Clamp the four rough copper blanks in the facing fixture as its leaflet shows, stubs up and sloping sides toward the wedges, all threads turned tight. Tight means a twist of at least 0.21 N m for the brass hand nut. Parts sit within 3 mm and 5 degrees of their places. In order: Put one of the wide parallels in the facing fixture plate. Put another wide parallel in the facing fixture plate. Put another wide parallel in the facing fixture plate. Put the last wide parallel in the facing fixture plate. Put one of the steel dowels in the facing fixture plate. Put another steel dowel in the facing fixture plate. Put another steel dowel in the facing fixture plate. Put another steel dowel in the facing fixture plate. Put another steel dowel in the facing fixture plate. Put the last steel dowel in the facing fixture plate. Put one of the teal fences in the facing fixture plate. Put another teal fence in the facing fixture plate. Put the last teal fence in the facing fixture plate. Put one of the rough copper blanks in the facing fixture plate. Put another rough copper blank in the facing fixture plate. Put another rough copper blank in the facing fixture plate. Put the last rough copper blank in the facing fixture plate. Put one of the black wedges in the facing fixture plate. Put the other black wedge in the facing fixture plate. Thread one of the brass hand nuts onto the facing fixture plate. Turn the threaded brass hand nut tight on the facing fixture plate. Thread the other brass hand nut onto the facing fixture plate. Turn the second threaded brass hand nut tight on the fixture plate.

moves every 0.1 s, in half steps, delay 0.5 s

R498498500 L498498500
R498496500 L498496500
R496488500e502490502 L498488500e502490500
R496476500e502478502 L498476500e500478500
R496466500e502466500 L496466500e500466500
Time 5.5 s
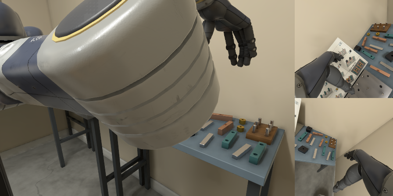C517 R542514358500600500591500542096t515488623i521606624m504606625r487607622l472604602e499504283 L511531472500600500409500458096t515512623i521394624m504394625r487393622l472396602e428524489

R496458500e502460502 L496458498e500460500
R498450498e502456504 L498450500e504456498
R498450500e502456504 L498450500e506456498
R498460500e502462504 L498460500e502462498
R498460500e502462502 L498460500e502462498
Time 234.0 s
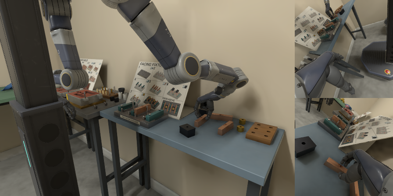C517 R564589452494600505427492568026t515527624i524567625m506567626r490540566l479539560e527522395 L381592474500600500400500499096t515512623i521394624m504394625r487393622l472396602e419535444

hold
Rt500505500i500495500m500494500
Rt500505500i500495500m500494500
Rt500504499i499498500m500497499
Rt501516494i498493497m500493496r500500498l500500498
Rt503526489i498488495m500488493r500500497
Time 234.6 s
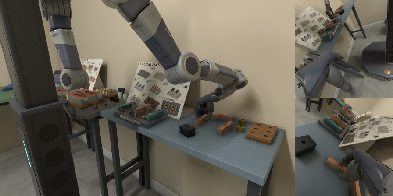C517 R564590452494600505427492568021t515529624i524565625m506565626r490540566l479539560e527522396 L381592474500600500400500499096t515512623i521394624m504394625r487393622l472396602e419535444

Rt504529488i498486495m499487493r500500497l501500497
Ri498486495m499486493r500500497
R498498498r500500497l501501498
Rr500500497l500500498
Rr500500497l500500498
hold
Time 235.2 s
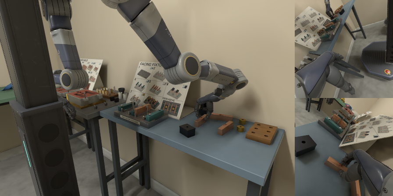C517 R564590452494600505427492568013t515533624i524561625m507562625r490540564l479539558e527522396 L381592474500600500400500499096t515512623i521394624m504394625r487393622l472396602e419535444

R498492498r500501497l500501498
R498482498
R498468500
R498452500t503528488m499487494r499501498l500501498
R494438500
R486424497e495504482
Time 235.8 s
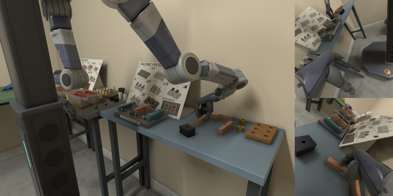C517 R564590452494600505427493568013t515533624i524561625m506561625r490540559l479540554e527522396 L381592474500600500400500499096t515512623i521394624m504394625r487393622l472396602e419535444

R466424496r500502499e483514479
R438436495498500502500e463526480
R416454499
R403474509498500502500
R399490516
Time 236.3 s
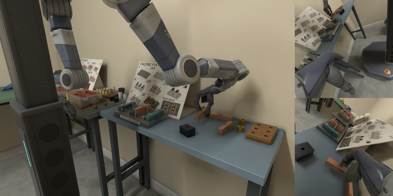C517 R564578452495600505427493568013t515533624i524561625m505561625r490541556l478541551e526523393 L381592474500600500400500499096t515512623i521394624m504394625r487393622l472396602e419535444

R403494525498498502500
R404496531498500504500
R406498537
R408498541500500502500
R410496543
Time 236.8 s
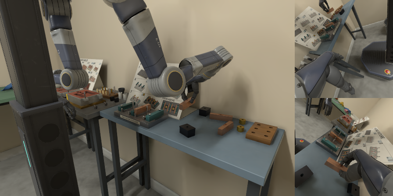C517 R544566452494600504427493568013t515533624i524561625m505561625r490543556l478541551e514531388 L381592474500600500400500499096t515512623i521394624m504394625r487393622l472396602e419535444

R411494545498500502500
R413494549
R415496553500500502500
R415498553500500502500
R417496556500500502500
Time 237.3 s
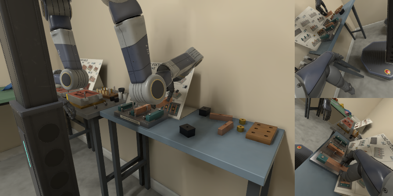C517 R518567462492600503427493568013t515533624i524561625m505561625r490543556l478541551e499536388 L381592474500600500400500499096t515512623i521394624m504394625r487393622l472396602e419535444

R419496558500500502500
R423500558500500502500
R425506558
R439516547500500502500e520490535
R465530526t503528488i498486495m500488495e511494519
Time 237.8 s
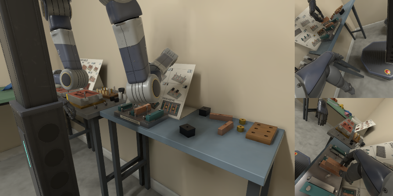C517 R494567477491600500427493568013t515533624i524561625m505561625r490543556l478541551e496536391 L381592474500600500400500499096t515512623i521394624m504394625r487393622l472396602e419535444

R489532511
R498522502
R502510498
hold
hold
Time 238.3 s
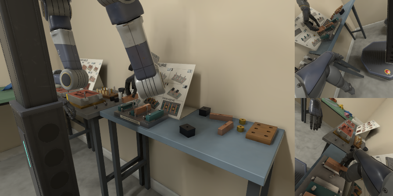C517 R474570492490600499427493568013t515533624i524561625m505561625r490543556l478541551e502534401 L380592474500600500400500499096t515512623i521394624m504394625r487393622l472396602e419535444

R500496498
hold
hold
hold
hold
R500498498498500500500
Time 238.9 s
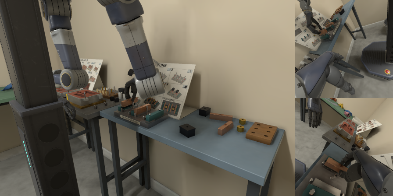C517 R474575492490599500427493568013t515533624i524561625m506561625r490543556l478541551e501534401 L380592474500600500400500499096t515512623i521394624m504394625r487393622l472396602e419535444

R500498498494500498500
R500498498492502498500
R500500498492502498500
R500500498
R498500498
R498502498
R498502498
R498504498
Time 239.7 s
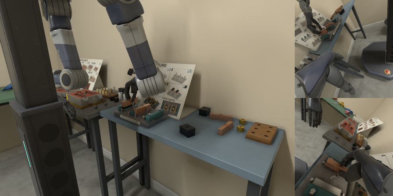C517 R474576492491600496427496569013t515533624i524561625m506561625r490543556l478541551e502533402 L380592474500600500400500499096t515512623i521394624m504394625r487393622l472396602e419535444

R498506500
R498508500
R500508500
R498504500
hold
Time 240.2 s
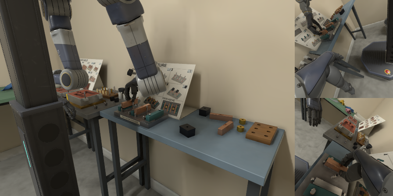C517 R474577492492599494428498569013t515533624i524561625m506561625r490543556l478541551e503533403 L380592474500600500400500499096t515512623i521394624m504394625r487393622l472396602e419535444

R498498498
R498500498
hold
hold
Ri497486494m500489496
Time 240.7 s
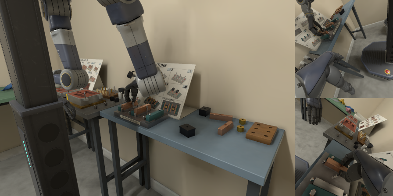C517 R474580493492599494428498569013t515533624i524561625m506561625r490543556l478541551e502533404 L380592474500600500400500499096t515512623i521394624m504394625r487393622l472396602e419535444

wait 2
R500502498t501515495i499493498m500494498
Rt501500500i501500500m499500500
Rt500499500i501502500m500502500
Rt500498500i500503500m500503500
Rt500497500i500504500m500504501
Rt500497500i500504500m500505501
Ri500502500m500505501
Rm500505501
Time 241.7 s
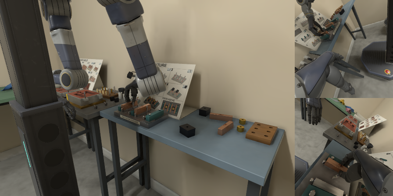C517 R473580493492600495428498569016t515531624i524562625m506561624r490543556l478541551e502533404 L380592474500600500400500499096t515512623i521394624m504394625r487393622l472396602e419535444

R498500498m500505501
hold
R498490498
R498472498m500503502
R508452492500500498500t500499500m500499501r500498502l500499501
R525442481502500498500i500501500m500498500r500499504l500499503
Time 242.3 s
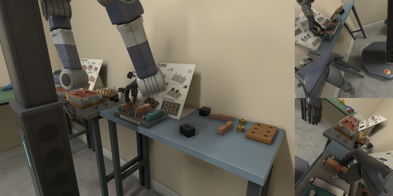C517 R473580493492599494428498569023t515527624i524566625m506565624r490543556l478541551e502533404 L380592474500600500400500499096t515512623i521394624m504394625r487393622l472396602e419535444

R548452469504502498500r500497505l501497504
R569474454504502498500r500499506l501499505
R581490446504500496500
R585498445504500496500r500500504l500499503
R585500445504502496500l500500502
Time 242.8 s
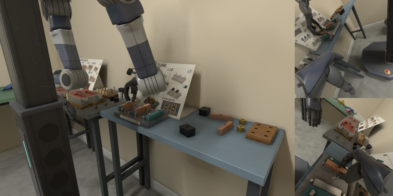C517 R474575492492600494427498569025t515527624i524566625m506569626r490543556l478541551e503533404 L380592474500600500400500499096t515512623i521394624m504394625r487393622l472396602e419535444

R585500445502502496500r500500502l500500502
R585500445502502496500
R585500445504502496500r500500501
R585500445504500496500
R585500445504500496500
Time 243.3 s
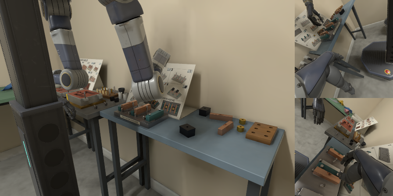C517 R493568481495600499428497570026t515527624i524567625m506567625r490540564l479539557e499535393 L380592474500600500400500499096t515512623i521394624m504394625r487393622l472396602e419535444

R585500447504502496500e523496489
R583498446502502496500
R583500444502502496500
R583500446504502496500
R583498446504502496500
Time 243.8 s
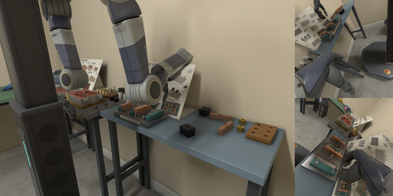C517 R517568466498600504430496571026t515527624i524567625m506567625r490540566l479539559e497536388 L380592474500600500400500499096t515512623i521394624m504394625r487393622l472396602e419535444

R583498444504502496500
R583498444504502496500
R583500446504502496500
R583500446504502496500
R583498446504502496500
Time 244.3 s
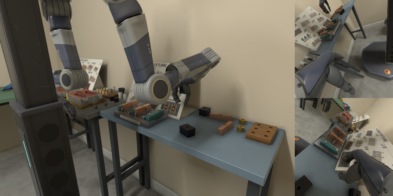C517 R541568451501600508431495572026t515527624i524567625m506567625r490540566l479539559e503535386 L381592474500600500400500499096t515512623i521394624m504394625r487393622l472396602e419535444

R579510448504502496500
R571530454502502496500
R548542469502502496500
R521548485
R502540496
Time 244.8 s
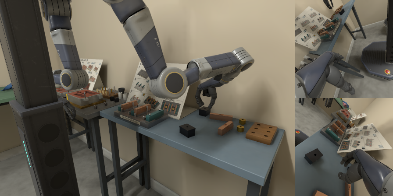C517 R564568437504599513432493573026t515527624i524567625m506567625r490540566l479539559e516530383 L381592474500600500400500499096t515512623i521394624m504394625r487393622l472396602e419535444

R496524502
R496512502
hold
R498500498
hold
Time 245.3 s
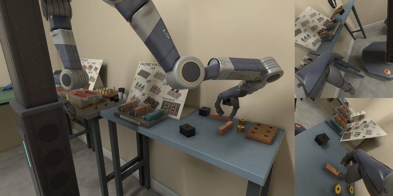C517 R581577426506599516433492574026t515527624i524567625m506567625r490540566l479539559e526523381 L381592474500600500400500499096t515512623i521394624m504394625r487393622l472396602e419535444

hold
hold
hold
hold
R498498502
hold
